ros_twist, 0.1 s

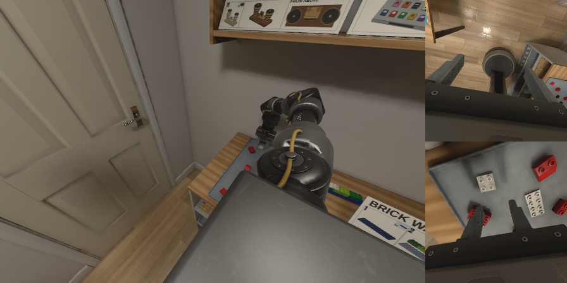R 231 -811 63, 0 1 -100, -100 3 0, 46. L 585 186 484, 0 0 -100, 0 -100 0, 110. Base. Head -54 41. Camera 98 -68 692, 44 -61 -66, -81 -58 0

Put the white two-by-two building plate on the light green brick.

right_twist: {linear: {x: 0.012, y: -0.110, z: -0.044}, angular: {x: 0.00, y: 0.00, z: 0.00}}
right_gripper: {position: 0.046}
left_twist: {linear: {x: 0.000, y: 0.000, z: 0.000}, angular: {x: 0.00, y: 0.00, z: 0.00}}
left_gripper: {position: 0.110}
cmd_vel: {linear: {x: 0.000, y: 0.000}, angular: {z: 0.00}}
head: {pan: 0.00, tilt: 0.00}
